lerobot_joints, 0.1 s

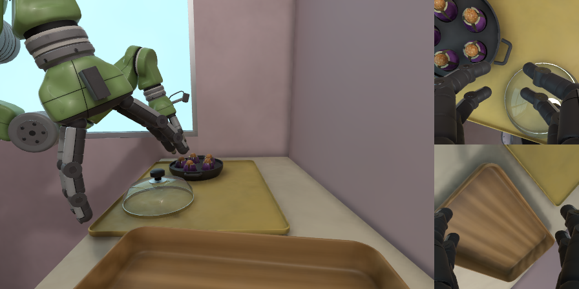R joints -9 -45 90 92 117 156 95, 426 -123 176, 35 13 -93, 80 47 37, 126, tips 18 -74 147, 18 74 147, -18 74 147, -18 -74 147. L joints 7 -27 81 76 124 144 -149, 500 249 137, 34 3 -94, 9 -100 -1, 38, tips 18 27 146, 18 -27 146, -18 -28 147, -18 27 146. Torso joints 636. Base. Camera 476 -438 272, 21 96 -20, 98 -21 -2
{"right_j1.pos": -9.2, "right_j2.pos": -44.7, "right_j3.pos": 89.9, "right_j4.pos": 92.2, "right_j5.pos": 117.4, "right_j6.pos": 156.1, "right_j7.pos": 94.9, "right_grip.pos": 100, "right_thumb_x.pos": 18.4, "right_thumb_y.pos": -73.8, "right_thumb_z.pos": 146.7, "right_index_x.pos": 18.4, "right_index_y.pos": 73.7, "right_index_z.pos": 146.7, "right_middle_x.pos": -18.4, "right_middle_y.pos": 73.7, "right_middle_z.pos": 146.7, "right_ring_x.pos": -18.4, "right_ring_y.pos": -73.6, "right_ring_z.pos": 146.7, "left_j1.pos": 7.2, "left_j2.pos": -26.9, "left_j3.pos": 81.2, "left_j4.pos": 76.4, "left_j5.pos": 123.7, "left_j6.pos": 143.7, "left_j7.pos": -148.8, "left_grip.pos": 30, "left_thumb_x.pos": 18.4, "left_thumb_y.pos": 26.9, "left_thumb_z.pos": 146.2, "left_index_x.pos": 18.4, "left_index_y.pos": -27.3, "left_index_z.pos": 146.4, "left_middle_x.pos": -18.4, "left_middle_y.pos": -27.6, "left_middle_z.pos": 146.7, "left_ring_x.pos": -18.4, "left_ring_y.pos": 26.8, "left_ring_z.pos": 146.4, "t1.pos": 636.0, "forward.pos": 0.0, "left.pos": 0.0, "turn_left.pos": 0.0}

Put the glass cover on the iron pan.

{"right_j1.pos": -9.2, "right_j2.pos": -44.7, "right_j3.pos": 89.8, "right_j4.pos": 92.4, "right_j5.pos": 117.5, "right_j6.pos": 156.1, "right_j7.pos": 95.0, "right_grip.pos": 100, "right_thumb_x.pos": 18.4, "right_thumb_y.pos": -73.8, "right_thumb_z.pos": 146.7, "right_index_x.pos": 18.4, "right_index_y.pos": 73.6, "right_index_z.pos": 146.7, "right_middle_x.pos": -18.4, "right_middle_y.pos": 73.6, "right_middle_z.pos": 146.7, "right_ring_x.pos": -18.4, "right_ring_y.pos": -73.6, "right_ring_z.pos": 146.7, "left_j1.pos": 0.8, "left_j2.pos": -33.9, "left_j3.pos": 82.5, "left_j4.pos": 82.7, "left_j5.pos": 123.5, "left_j6.pos": 144.4, "left_j7.pos": -148.7, "left_grip.pos": 30, "left_thumb_x.pos": 18.4, "left_thumb_y.pos": 26.5, "left_thumb_z.pos": 146.2, "left_index_x.pos": 18.4, "left_index_y.pos": -27.9, "left_index_z.pos": 146.1, "left_middle_x.pos": -18.4, "left_middle_y.pos": -27.7, "left_middle_z.pos": 146.5, "left_ring_x.pos": -18.4, "left_ring_y.pos": 26.2, "left_ring_z.pos": 146.4, "t1.pos": 636.0, "forward.pos": 0.0, "left.pos": 0.0, "turn_left.pos": 0.0}
